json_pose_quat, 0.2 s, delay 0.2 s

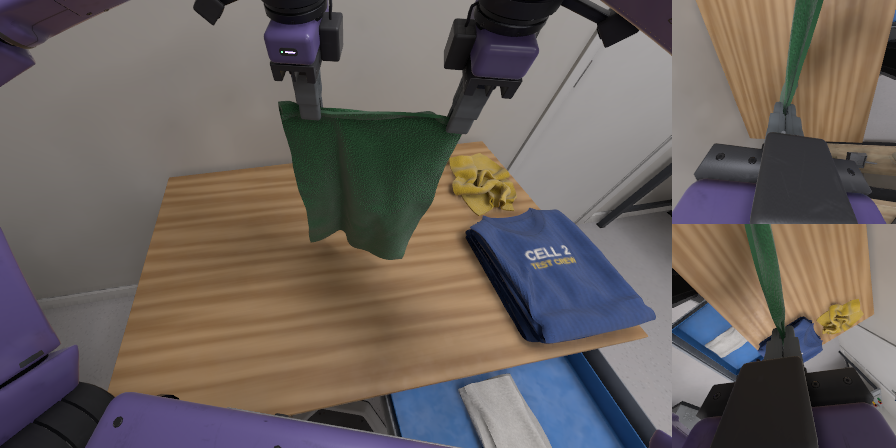R 482 -109 1283, 20 0 -98, 98 -3 20, 6. L 487 97 1283, 21 -1 -98, -98 3 -21, 5. Base. Head 8 52. Camera 125 10 1486, 61 9 -79, 14 -99 0
{"right": {"position": [0.482, -0.109, 1.283], "rotation": [0.072, 0.714, 0.692, 0.071], "gripper": 0.006}, "left": {"position": [0.487, 0.097, 1.283], "rotation": [0.070, -0.694, 0.713, -0.077], "gripper": 0.005}, "base": [0.000, 0.000, 0.000], "head": [0.139, 0.908]}

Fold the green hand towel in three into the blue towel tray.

{"right": {"position": [0.476, -0.104, 1.301], "rotation": [0.074, 0.704, 0.702, 0.073]}, "left": {"position": [0.477, 0.102, 1.300], "rotation": [0.070, -0.704, 0.703, -0.076], "gripper": 0.000}, "base": [0.000, 0.000, 0.001]}
